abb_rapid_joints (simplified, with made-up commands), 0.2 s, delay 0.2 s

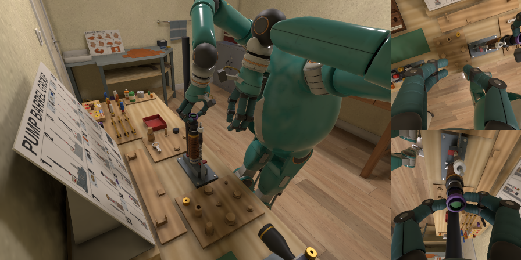R joints 135 14 -107 83 -59 71 -123, 402 90 244, 13 -19 -97, 90 43 3, 27, tips 0 -23 129, 12 20 130, -12 21 130. L joints 75 99 -37 137 -75 89 -33, 336 286 332, 26 -2 -97, -8 -100 0, 28, tips 0 23 146, 12 -22 146, -12 -23 146. Torso joints 476. Base. Camera 542 733 617, -19 -82 -54, -97 23 -1
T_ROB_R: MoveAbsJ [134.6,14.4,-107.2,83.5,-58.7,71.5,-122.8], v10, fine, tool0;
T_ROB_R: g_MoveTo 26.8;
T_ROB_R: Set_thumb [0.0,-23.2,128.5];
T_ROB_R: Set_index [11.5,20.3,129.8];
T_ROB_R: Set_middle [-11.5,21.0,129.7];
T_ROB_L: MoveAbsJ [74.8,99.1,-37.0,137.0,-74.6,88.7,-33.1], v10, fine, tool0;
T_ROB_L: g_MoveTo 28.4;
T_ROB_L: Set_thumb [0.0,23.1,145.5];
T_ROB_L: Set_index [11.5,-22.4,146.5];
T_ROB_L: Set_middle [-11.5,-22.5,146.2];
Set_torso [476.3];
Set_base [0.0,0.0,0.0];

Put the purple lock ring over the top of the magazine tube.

T_ROB_R: MoveAbsJ [134.5,12.8,-109.1,83.6,-58.8,69.6,-122.2], v40, fine, tool0;
T_ROB_R: g_MoveTo 12.7;
T_ROB_R: Set_thumb [0.0,-22.7,128.5];
T_ROB_R: Set_index [11.5,19.8,129.8];
T_ROB_R: Set_middle [-11.5,20.6,129.9];
T_ROB_L: MoveAbsJ [75.1,99.4,-36.6,137.1,-74.3,88.7,-33.2], v10, fine, tool0;
T_ROB_L: g_MoveTo 28.7;
T_ROB_L: Set_thumb [0.0,22.7,145.4];
T_ROB_L: Set_index [11.5,-21.6,146.4];
T_ROB_L: Set_middle [-11.5,-22.6,146.1];
Set_torso [474.9];
Set_base [0.2,0.0,0.0];
